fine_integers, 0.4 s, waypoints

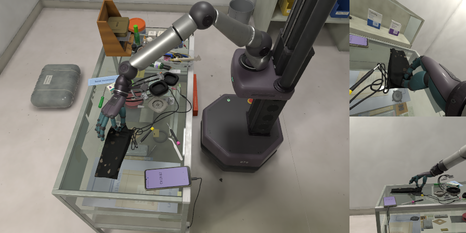R 643 428 775, -5 39 -92, 48 82 31, 37, tips 21 33 125, 20 45 119, 4 123 122, -14 121 116, -35 111 98. Camera 385 966 1631, 3 -58 -81, -100 -6 0
64251,42763,77469,-7148,-28518,-5530,3668,2109,3269,12523,1997,4542,11939,431,12332,12206,-1411,12064,11623,-3485,11100,9783

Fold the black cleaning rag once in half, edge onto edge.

64874,42692,77120,-7132,-28747,-5563,3350,2098,3481,12477,1987,4379,11808,434,12328,12211,-1417,12080,11615,-3513,11081,9794
